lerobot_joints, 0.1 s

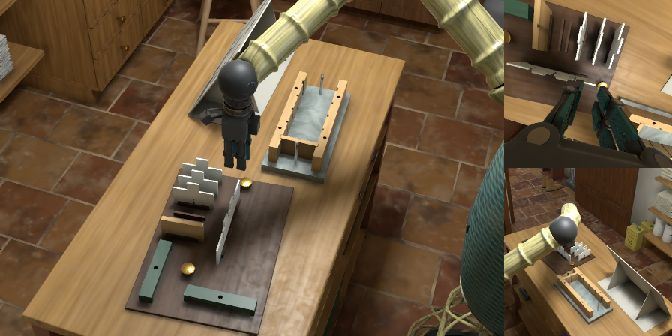R joints 127 21 53 98 124 68 55, 741 -15 161, 0 0 -100, 6 -100 0, 26. Torso joints 526. Camera 345 1178 1415, 20 -67 -72, -95 -31 2
{"j1.pos": 127.4, "j2.pos": 21.3, "j3.pos": 52.8, "j4.pos": 98.0, "j5.pos": 124.0, "j6.pos": 67.6, "j7.pos": 55.0, "grip.pos": 23, "t1.pos": 525.6}

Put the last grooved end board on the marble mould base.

{"j1.pos": 124.3, "j2.pos": 15.6, "j3.pos": 54.7, "j4.pos": 90.6, "j5.pos": 125.1, "j6.pos": 68.4, "j7.pos": 53.7, "grip.pos": 23, "t1.pos": 525.6}
